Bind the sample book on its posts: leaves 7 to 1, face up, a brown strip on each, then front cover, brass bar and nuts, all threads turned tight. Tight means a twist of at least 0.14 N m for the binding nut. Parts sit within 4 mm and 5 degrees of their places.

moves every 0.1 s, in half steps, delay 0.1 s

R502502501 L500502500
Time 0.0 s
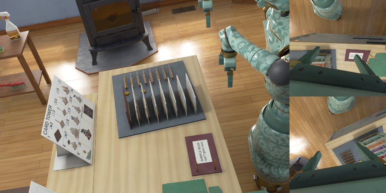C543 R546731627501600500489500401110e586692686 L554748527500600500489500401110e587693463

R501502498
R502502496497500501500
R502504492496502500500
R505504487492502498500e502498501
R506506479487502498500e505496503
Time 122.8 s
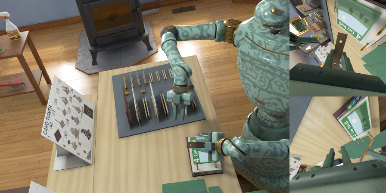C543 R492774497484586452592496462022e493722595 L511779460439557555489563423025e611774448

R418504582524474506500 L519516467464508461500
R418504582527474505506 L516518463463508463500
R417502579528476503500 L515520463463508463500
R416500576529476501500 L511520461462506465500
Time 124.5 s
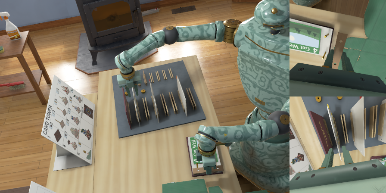C543 R440772544500600499599500515028e493723593 L518793439500600500502500400025e589746453

R497530510501500503500 L502504523
R496548516e496514516 L501508538
R498562521 L501508547500498500500
R497564523 L501506543
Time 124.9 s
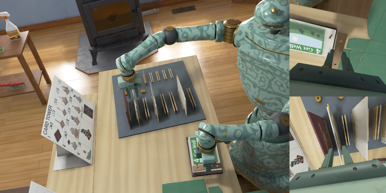C543 R440778546499600500599501515028e493725596 L518794444500600500502500400025e590748453

R497554519 L500506531
R498536513 L501508516
R501520507502500501472 L501510507
R502508501 L499514502
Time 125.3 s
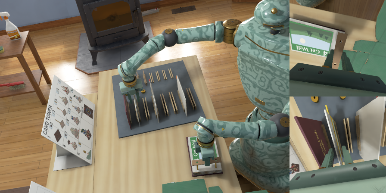C543 R439790550499600500599501515028e493730599 L518795451500600500503500400025e590750453

R502504501500500500500 L500520500
L500520500
L501518498
L502512501
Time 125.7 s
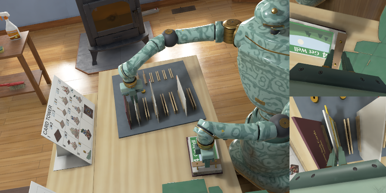C543 R439790550499600501599501515006e493731599 L518799451500600500503500400025e590752454

L502506501
hold
hold
R502492501 L500510500
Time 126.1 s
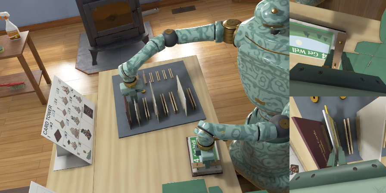C543 R439790550499600501599501515006e493731599 L518801451500600500503500400025e590753454

R502478501 L500520500
R500454500 L502528501
R500432500 L502530501500500500500
R502416501 L502522501
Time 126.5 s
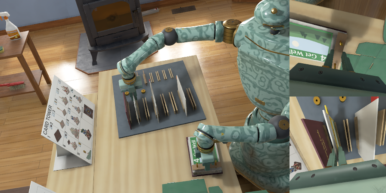C543 R439783550499600500599501515006e493729599 L518805451500600500503500400025e590754455

R503406499 L502512501500500500510
R505406498498500499500 L500504500500500500508
R512410495496498500500e507452495
R527426482489492499500e508458511 L500500500
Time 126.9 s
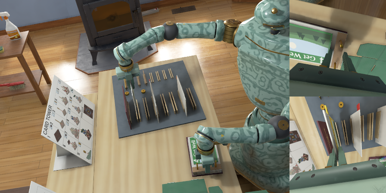C543 R440760549499600499599501516006e494717598 L518807451501600500503500400033e590756455

R547436470483488498500 L502494501
R566444462474482498500 L502472501
R580450458468478497500 L502448501
R587452457464476495500 L502436501501502503500
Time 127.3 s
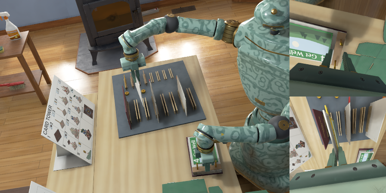C543 R451748543501599484596504526006e495713604 L518803451500600500503500400033e590755455

R588450455462476494500 L500434504501504507500
R588450455462476494500 L499444511504508518500
R589450453463476497500 L499454515510512530500
R590448452465478498500 L498460521514516539500
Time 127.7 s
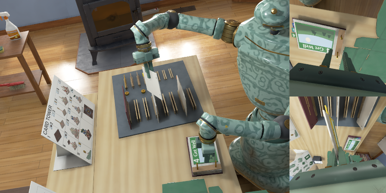C543 R470737533509591459590510541006e497714615 L518789452490599503498502400033e592750450

R589448449468478497500 L496460525516518544500
R589448444468478497500e501498503 L498456526515520546500
R589448440470478498500e498494490 L498454526515520546500
R591444436471476499500e496494478 L498454526516520548500
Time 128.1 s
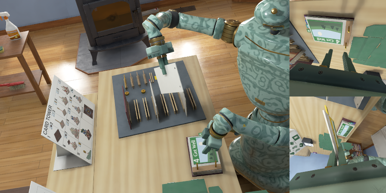C543 R489725522518578441583520552006e497715618 L517779458460590517482510402033e604757443

R588448437474478498500e495492470 L498454526516520548500
R582452441476480499500e496490469 L500452527515520546500
R570458450480484499500 L502450528515520546500
R547472465487488500500 L502452528515520546500e520554522
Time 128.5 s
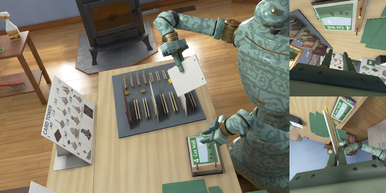C543 R508714509528567431574530560006e497712612 L517768463435568534463511408033e613767443

R527484478491492500500 L502452526515520546500
R514494489 L502450528517520547500
R505498498 L503448529517522547503
L506448528514522548500
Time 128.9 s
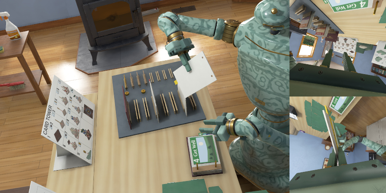C543 R513711504532563429571533562006e496712607 L517755470422533554444504417035e617780449

L509450527515520546500
L510450525517520547500
L510448525517520547500
L511448526515520546500
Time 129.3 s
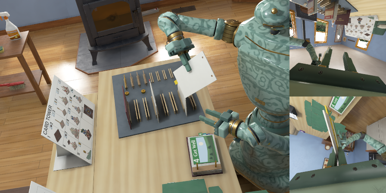C543 R513711504532563429571533562006e496712607 L519743475426498567433491426036e614787458

L512448524515520546500e461514550
L512448524515520546500
L515452523516520544500
L513460518512518538500
